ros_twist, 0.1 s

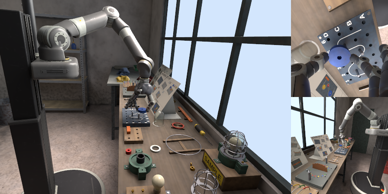R 539 -57 104, -1 1 -100, -74 68 1, 49, tips 0 -37 176, 30 100 175, 0 35 178, -30 95 176. Base. Camera 149 -1012 531, 37 87 -32, 93 -37 6

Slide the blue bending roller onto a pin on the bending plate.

twist: {linear: {x: 0.017, y: 0.242, z: 0.010}, angular: {x: -0.04, y: -0.01, z: 0.39}}
gripper: {position: 0.034}
thumb: {thumb_x: 0.000, thumb_y: 0.000, thumb_z: 0.000}
index: {index_x: 0.000, index_y: 0.000, index_z: 0.000}
middle: {middle_x: 0.000, middle_y: 0.000, middle_z: 0.000}
ring: {ring_x: 0.000, ring_y: 0.000, ring_z: 0.000}
cmd_vel: {linear: {x: 0.000, y: 0.000}, angular: {z: 0.00}}
